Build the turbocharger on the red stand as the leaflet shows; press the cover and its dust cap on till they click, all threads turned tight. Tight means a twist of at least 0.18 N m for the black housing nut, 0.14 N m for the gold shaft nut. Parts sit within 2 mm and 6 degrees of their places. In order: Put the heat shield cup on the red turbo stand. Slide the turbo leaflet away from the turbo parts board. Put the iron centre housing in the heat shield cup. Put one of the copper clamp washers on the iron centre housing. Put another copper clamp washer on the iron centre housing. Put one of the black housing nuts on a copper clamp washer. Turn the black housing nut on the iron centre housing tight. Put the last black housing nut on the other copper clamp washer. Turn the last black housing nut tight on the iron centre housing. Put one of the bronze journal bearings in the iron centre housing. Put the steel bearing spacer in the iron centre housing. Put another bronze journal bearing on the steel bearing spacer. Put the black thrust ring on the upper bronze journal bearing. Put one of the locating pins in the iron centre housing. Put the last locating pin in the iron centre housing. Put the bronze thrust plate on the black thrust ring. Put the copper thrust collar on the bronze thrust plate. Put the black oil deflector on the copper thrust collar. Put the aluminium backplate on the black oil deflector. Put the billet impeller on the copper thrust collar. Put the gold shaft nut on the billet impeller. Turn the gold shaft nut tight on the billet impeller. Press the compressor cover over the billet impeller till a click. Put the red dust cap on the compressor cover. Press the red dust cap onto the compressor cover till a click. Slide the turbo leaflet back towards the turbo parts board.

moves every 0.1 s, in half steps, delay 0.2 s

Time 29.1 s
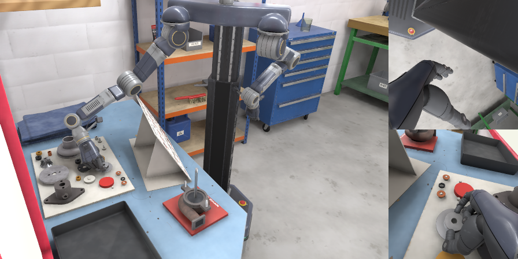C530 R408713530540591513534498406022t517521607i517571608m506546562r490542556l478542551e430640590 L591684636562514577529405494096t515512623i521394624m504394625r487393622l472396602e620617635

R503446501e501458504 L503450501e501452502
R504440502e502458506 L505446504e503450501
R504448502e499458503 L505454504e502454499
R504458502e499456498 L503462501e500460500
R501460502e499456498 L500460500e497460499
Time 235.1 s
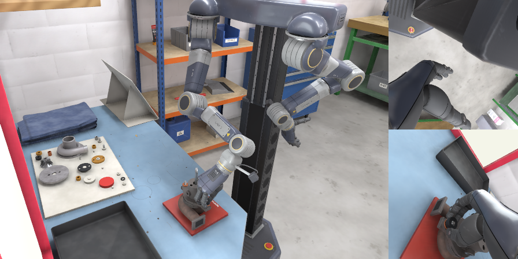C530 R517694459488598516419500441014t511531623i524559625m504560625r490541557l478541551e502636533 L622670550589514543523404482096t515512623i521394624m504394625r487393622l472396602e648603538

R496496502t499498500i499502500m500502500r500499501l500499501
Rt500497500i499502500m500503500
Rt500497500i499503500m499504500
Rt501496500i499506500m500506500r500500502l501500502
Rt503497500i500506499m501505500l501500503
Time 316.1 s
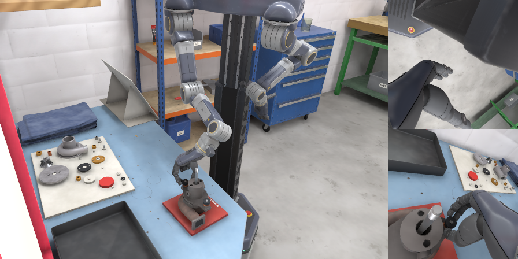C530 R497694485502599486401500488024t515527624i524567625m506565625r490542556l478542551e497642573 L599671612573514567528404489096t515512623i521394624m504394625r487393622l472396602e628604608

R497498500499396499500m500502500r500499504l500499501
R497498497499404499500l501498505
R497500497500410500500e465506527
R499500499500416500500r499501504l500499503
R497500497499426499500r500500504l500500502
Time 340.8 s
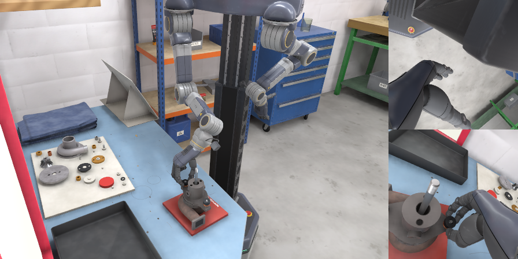C530 R497694485505599487406500465017t511528623i527563625m504559624r490543556l478542551e495644577 L598671612573514567528404489096t515512623i521394624m504394625r487393622l472396602e628604608

Rt503495501i498505500m501510501r500499504l500499503
Rt503498501i498503500m502509501r500497505l501498506
Rm502504501r500499506l500499504
Rt501501500i499500500m501500500l500500503
R499500501500498500500r500501503l500500502
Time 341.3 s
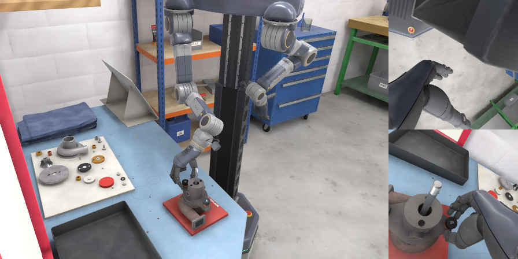C530 R497694485505599486407500465031t514524624i525568625m506570625r490540561l478540556e495644577 L599671612573514567528404489096t515512623i521394624m504394625r487393622l472396602e628604608

R499500501500494500500r500500502
R499500501500482500500r500500502
R497498503500464500500l500500501
R497498503500450500500r500499501
R499498501499448499500
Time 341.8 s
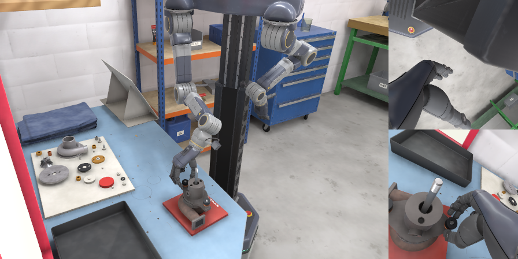C530 R497694485507599488413500451029t515525624i524568625m506569625r490541565l478540558e493645580 L599671612573514567528404489096t515512623i521394624m504394625r487393622l472396602e628604608

R499498501499462499500l501499501
hold
hold
R500500500500500500500
R499502501t500505500i500496500m500496500
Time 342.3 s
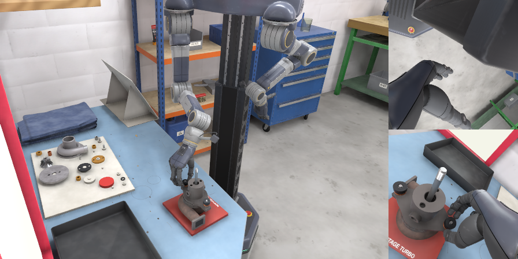C530 R497694485510599490430500429029t515525624i524568625m506569625r490540566l479539559e490647586 L598671612573514567528404489096t515512623i521394624m504394625r487393622l472396602e628604608

R500504503
Ri500496500m500496500
Rt500499500i500496500m500496500
Ri500496500m500496500
Ri499500500m500496500
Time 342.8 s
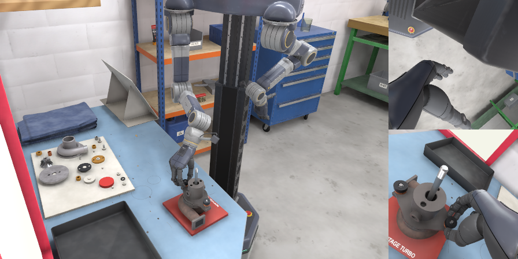C530 R497694485510599490430500429021t515527624i524564625m506564625r490540566l479539559e490647586 L599671612573514567528404489096t515512623i521394624m504394625r487393622l472396602e628604608

Rt501506499i499497499m500498499
Rt502522494i498490497m500492496r500501498l500500498
Rt503529490i498486495m500488494r500500497
R499498501t503526490r500500497l501500497
Rt503526490i498485495m499487495r500500497
R499498501500504500500r500500497l501501498
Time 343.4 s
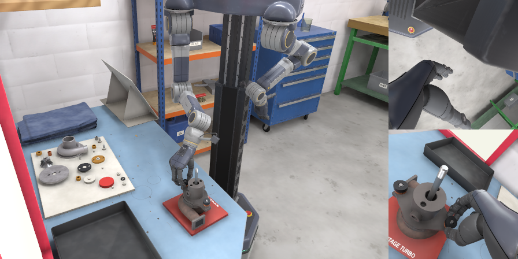C530 R497694485510599490430500429017t515530624i524562625m507562624r490540563l479539557e490647586 L599671612573514567528404489096t515512623i521394624m504394625r487393622l472396602e628604608

R499498501500512500500r500500497l500500498
R499498501500524500500r500500497l500500498
R499498501499532501500
R500498500499534501500t505526490r500501497l500501498
R500498500500536500500
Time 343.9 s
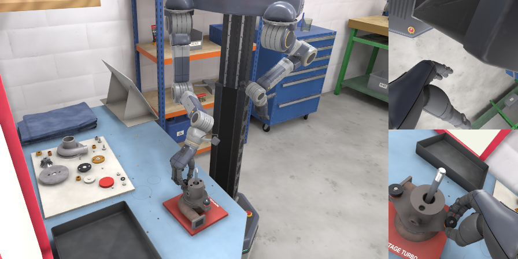C530 R497694485508599488419499441016t512530624i524561625m506561625r491540559l479539554e491646583 L599671612573514567528404489096t515512623i521394624m504394625r487393622l472396602e628604608

R500498500500538500500t509530488i497485494m500486493l500501498
R500498503500528500500t511533485i496484493m499483491r499501499
R500498503500512500500t513536483i496483493m499482491l500501499
Rm499481490r499501499l500501499
Rt514536483i497482492r500501499
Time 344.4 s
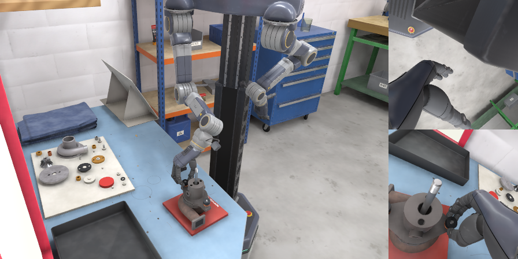C530 R497694485505599486407499464015t509531623i523560625m506562625r490541557l478541552e495644577 L599671612573514567528404489096t515512623i521394624m504394625r487393622l472396602e628604608

R499498501r500502499
Rt507519494i498490497m497489496r500501500
Rt499501500i499500500m498500500r500499501
Rt499499500i499502500m498502500
Rt499498500i500503500m499503500
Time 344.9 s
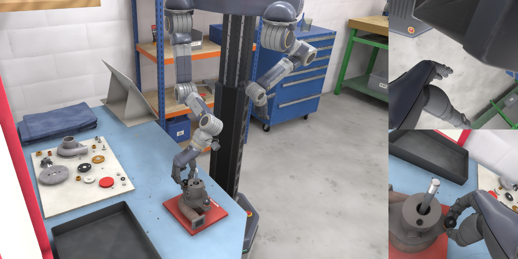C530 R497694485505599486407499464017t510530624i524561625m509562626r490542556l478542551e495644577 L598671612573514567528404489096t515512623i521394624m504394625r487393622l472396602e628604608

Rt500498500i500503500m500504500
Rt502493500i500507500m500507500r500500502l500499502
Rt504494500m499506500r500500504l501497503
Rt505496500i500505500r500499503l501498505
Rr500499506l500499503
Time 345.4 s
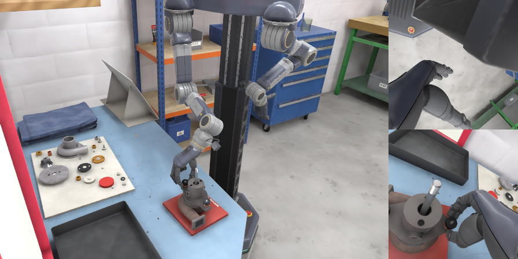C530 R497694485505599486407499464031t511523624i523568625m508570625r490541559l478540553e495644577 L599671612573514567528404489096t515512623i521394624m504394625r487393622l472396602e628604608

Rm499500500l500500502
Rr500500504l500500502
hold
Rt501501500r500500502l500500502
Rr500500501
Rl501500502
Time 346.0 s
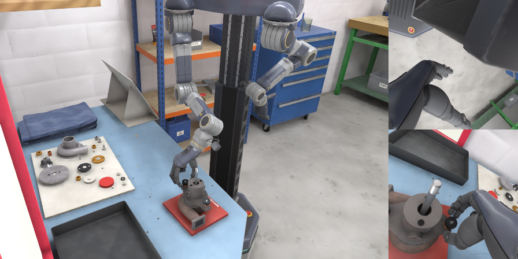C530 R497694485505599486407499464033t515523624i524570625m506571626r490540566l478539558e495644577 L599671612573514567528404489096t515512623i521394624m504394625r487393622l472396602e628604608

Rt501502500i500499500m500498499
Rt501511498i500494499m500494498r500500498l501500500
Rt500503500i500498500m500498500r499500500l500500501
Rt501511498i499494499m500494499r500500498l500500499
Rt499497501i500502500m500502501r500500501l500500501
R499500501500496500500t499496501
R497500500500482500500t499495501i501503501
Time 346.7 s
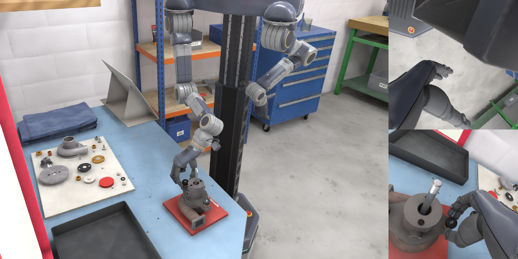C530 R497694485505599486407499464022t516529624i523565625m506565624r490540565l479539559e495644577 L599671612573514567528404489096t515512623i521394624m504394625r487393622l472396602e628604608

R497498500500464500500
R497498503500452500500t500499500
R497498503499448499500t500501500
R499498501499460499500
R499498501500482500500
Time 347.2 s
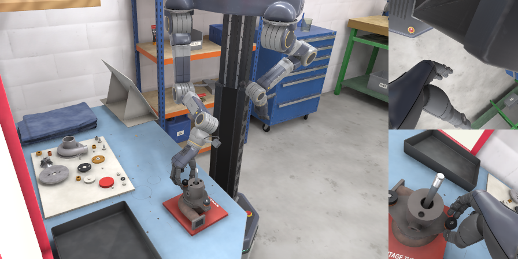C530 R497694485508599488421499439029t515524625i524568626m506569625r490540566l479539560e490646584 L599671612573514567528404489096t515512623i521394624m504394625r487393622l472396602e628604608

hold
hold
Rt500505500i500495500m500496500
R500502503t500506500i500494500m500495500
Ri500494500m500495500
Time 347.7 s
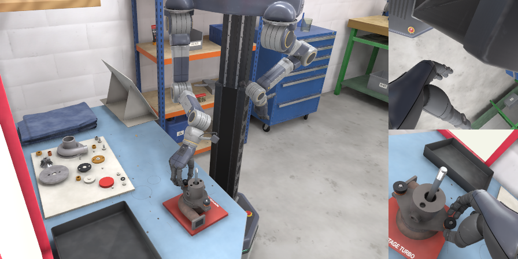C530 R497694485510599489430500429028t515525625i524568626m506569625r490540566l479539560e489647586 L599671612573514567528404489096t515512623i521394624m504394625r487393622l472396602e628604608

Rt500500499i500494500m500495500
Ri499499499m500495500
Rt500503499i499497499m500499500
Rt502518495i498491497m500495497r500500498l500500498
Rt503530490i498485495m499490494r500500497
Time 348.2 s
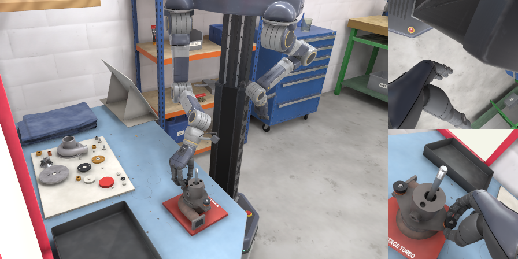C530 R497694485510599489430500429020t515527624i524563626m506562626r490540566l479539560e489647586 L598671612573514567528404489096t515512623i521394624m504394625r487393622l472396602e628604608

Rt503530489i498485495m499489494l501500497
Rt503528490r500500497l501501497
Rr500500497
Rr500500497l501500498
Rr500500497l500500498
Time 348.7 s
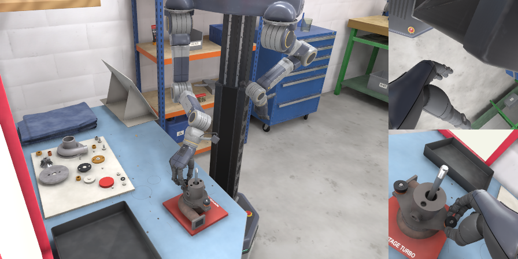C530 R497694485510599489430500429016t515531624i525562626m505561624r490540562l479540556e489647586 L599671612573514567528404489096t515512623i521394624m504394625r487393622l472396602e628604608

Rt504530488i496484494m500488495l500500498
Rt504533485i496482493m500486494r500501497l500500498
Rt505537483i496480492m500485493l500501498
Rt505537482
R497500500500502500500r500501498l500501499
R497500500500508500500m500485492l500501499
R497498500500518500500
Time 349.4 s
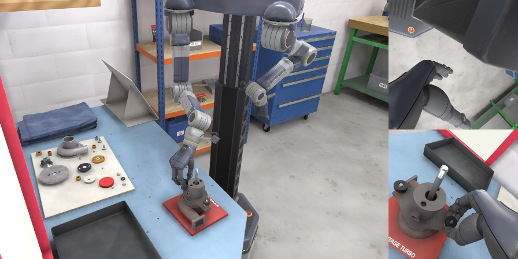C530 R497694485510599490429500429015t515531624i525561625m505561624r490541557l479541552e489647586 L599671612573514567528404489096t515512623i521394624m504394625r487393622l472396602e628604608

R497498500500530500500m500484492r499502499
R497500500500536500500
R499500501500536500500e524492475
R497498503500538500500t510536483
R497498503500536500500
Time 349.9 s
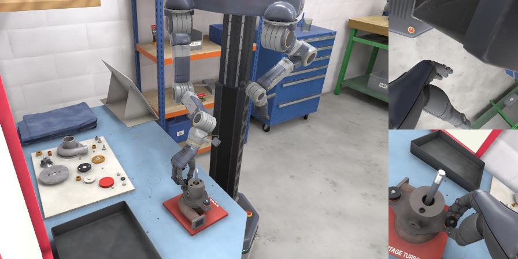C530 R497694485508599488415500447014t510532624i526560625m506562625r490543556l478542551e493645581 L599671612573514567528404489096t515512623i521394624m504394625r487393622l472396602e628604608

R496500504499522501500t513536483m499481491
R496500504
Rt516536483
hold
Rt512526490i496487495m500486494
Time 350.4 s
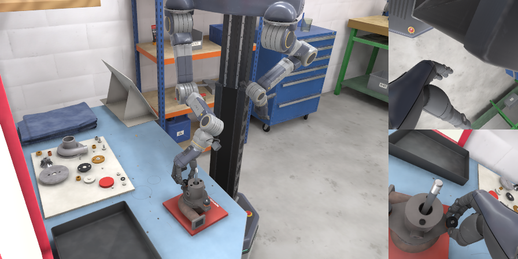C530 R498694485505599485407499464014t508533623i526559625m506563625r490543556l478542551e496644577 L599671612573514567528404489096t515512623i521394624m504394625r487393622l472396602e628604608

Rt503508498i498496499m500496499
Rt499499500i500501500m500501500
Rt499498500i500502500m500502500
Rt499498500i500503500m500504500
Rt500496499i500504499m500505500
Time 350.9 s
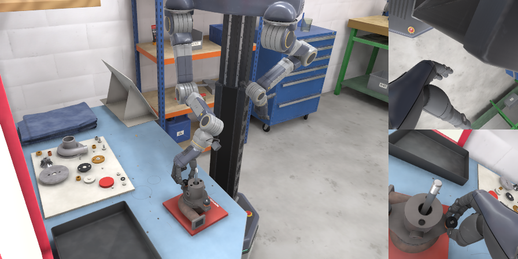C530 R497694485505599485407499464018t509530624i526561626m506564625r490543556l478542551e496644577 L599671612573514567528404489096t515512623i521394624m504394625r487393622l472396602e628604608

Rt503492500i499510499m500507500r500499502l500498504
Rt505494500i499508500m500503500r500498506l500499503
Rt505497501i498505500r500499504l501498506
Rr500497504l501499504
Rt502500500i499500500r500498504l501499504
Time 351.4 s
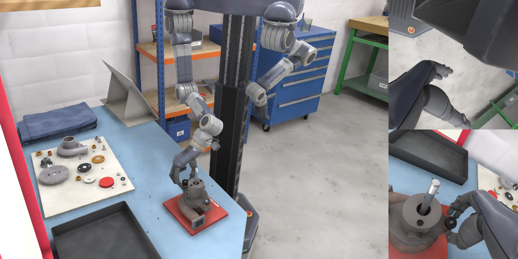C530 R497694485505599486406499465033t512522624i525571625m506571625r490541560l478540554e496644577 L599671612573514567528404489096t515512623i521394624m504394625r487393622l472396602e628604608

Rt501500500
Rt501500500l500500502
Rr500501502
Rm500501500
Rm501500500
R499498501t501508499i499497500m500496499l501500499
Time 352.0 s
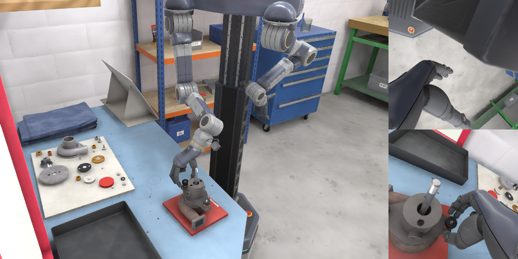C530 R497694485505599486406499465033t515522624i524571625m506571625r490540565l478539560e496644577 L599671612573514567528404489096t515512623i521394624m504394625r487393622l472396602e628604608

R499498501501500499500t500503500i500498500m500498500l501500500
Rt501511498i499495499m500495499r500500499l501500499
R500498500500498500500t502519495i499490498m500491497r500500497l500500497
R500500500500496500500t500498501i500500501m500501501r500500501l500500501
R497500500499490501500t500495501i501503501l500500501
R494498500500472500500t500493501i501505501m500505502r500500502
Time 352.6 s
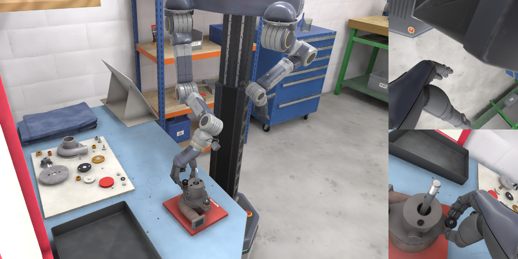C530 R497694485505599487407500464019t515530623i523564624m506564624r490540564l479539558e496644577 L599671612573514567528404489096t515512623i521394624m504394625r487393622l472396602e628604608

R496498501500456500500i501502500m500502500
R499498501500448500500t500499500
R499498501500452500500t500501500
R499498501497474500500
R500498500499492499500
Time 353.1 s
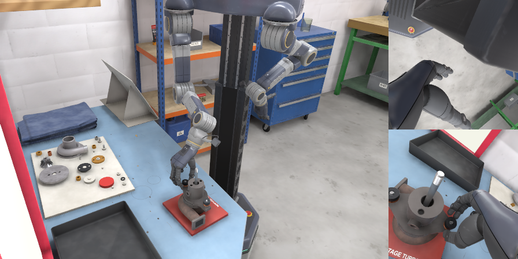C530 R497694485509599489425500434030t515524624i524569625m506569625r490540566l479539559e491647585 L598671612573514567528404489096t515512623i521394624m504394625r487393622l472396602e628604608

R500500500
hold
Rt500505500i499495500m500495500
R498502504
R498504504t500505500i500495500m500495500
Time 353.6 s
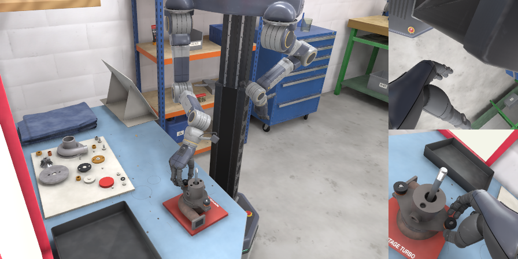C530 R497694485511599490430500429029t515525624i524569625m506569625r490540566l479539559e490647586 L599671612573514567528404489096t515512623i521394624m504394625r487393622l472396602e628604608

Rt499500500i500495500m500495500
Rt500499500i500495500m500495500
Rt500508498i499497499m500497499
Rt502522493i498492497m499493496r500501498l500500498
Rt503533486i498487494m499488493r500500497l501500497
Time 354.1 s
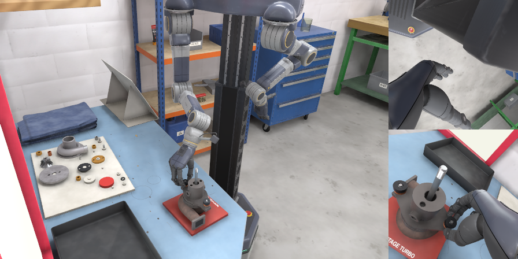C530 R497694485511599489430500429020t515527625i524562626m506562626r490540566l479539559e490647586 L599671612573514567528404489096t515512623i521394624m504394625r487393622l472396602e628604608

Rt504534486i498485494m499486493r500500497
R497498500i498484494r500500497l501501497
R496498498m500486494r500500497
Rt503532486r500500497l500500498
R496498498r500500497l500500498
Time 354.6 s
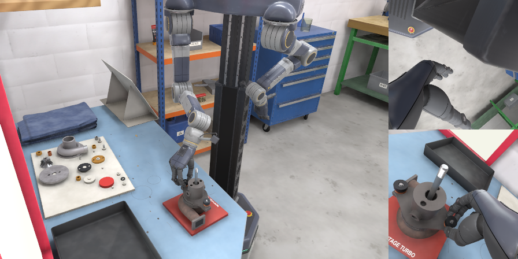C530 R497694485511599490430500429015t516531624i524562625m505561624r490540562l479540556e490647586 L599671612573514567528404489096t515512623i521394624m504394625r487393622l472396602e628604608

hold
Rm500488494r500501497l500501498
hold
R497498497499504501500
R499498499499516501500r500501499l500501499
R500498500500526500500
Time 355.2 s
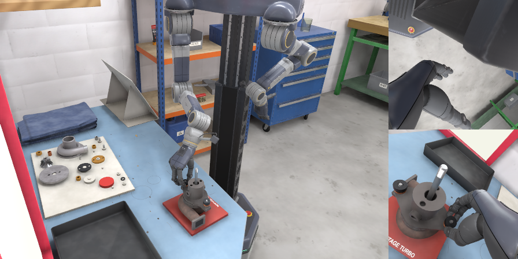C530 R497694485510599490429500429016t516530624i525561625m506561624r490541557l479541552e490647586 L599671612573514567528404489096t515512623i521394624m504394625r487393622l472396602e628604608

R499498499500520500500
Ri496484494r499501499l500501499
hold
hold
R497498500499516499500
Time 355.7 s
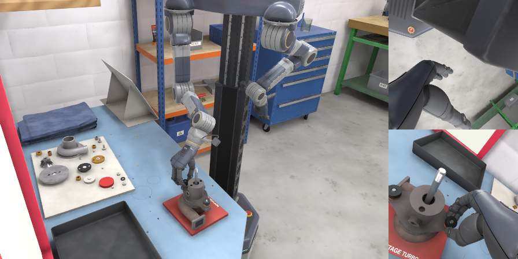C530 R497694485508599488421500439015t513531624i525561625m506562624r490542556l478542551e492646583 L599671612573514567528404489096t515512623i521394624m504394625r487393622l472396602e628604608

R497498500500530500500t507532486m499486494r500501500
R497498500499522501500
hold
R496498501500502500500t511532486m499485493
hold
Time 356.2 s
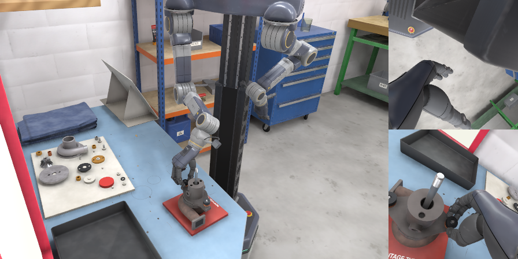C530 R497694485507599487413499451015t511531624i524561625m506562625r490543556l478542551e493645581 L599671612573514567528404489096t515512623i521394624m504394625r487393622l472396602e628604608

R496498501500504500500
R496498501500516500500
R496498501500528500500
R496496501500522500500t512532486i496484493
hold
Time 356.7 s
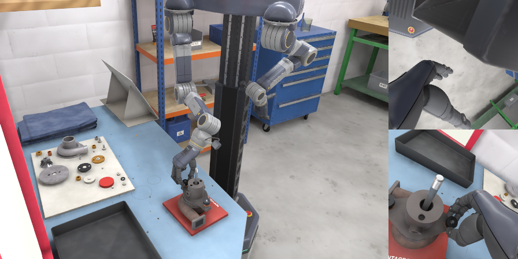C530 R497694485506599487408500460015t511532623i525561625m505562625r490543556l478542551e495644578 L599671612573514567528404489096t515512623i521394624m504394625r487393622l472396602e628604608

hold
Rt511525491i497487495m500489495
Rt504509498i499495499m500496499
Rt499499500i501500500m500501500
Rt499498500i501502500m500503500
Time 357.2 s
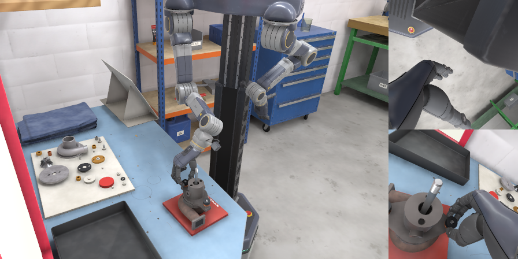C530 R497694485505599487407500463016t511531624i524562625m505562625r490543556l478542551e495644577 L599671612573514567528404489096t515512623i521394624m504394625r487393622l472396602e628604608

Rt500498500i500503500m500504500
Rt500497499i500504500m500505500
Rt503494500i500507500m500506501r500498503l500498503
R500500500t504494500i500505500m501505500r500497504l501497505
Rt504497500i499504500r500499505l500499503
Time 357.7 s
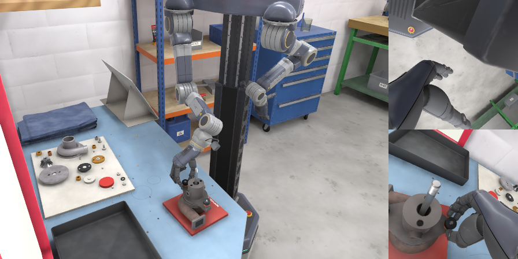C530 R497694485505599486407500464027t511525624i524567625m505568625r490543557l478542551e495644577 L599671612573514567528404489096t515512623i521394624m504394625r487393622l472396602e628604608

Rt502500500r500499503l501498503
Rr500500502l501499504
Rr500500502
Rr500500502l500501503
Rr500500502l500500502
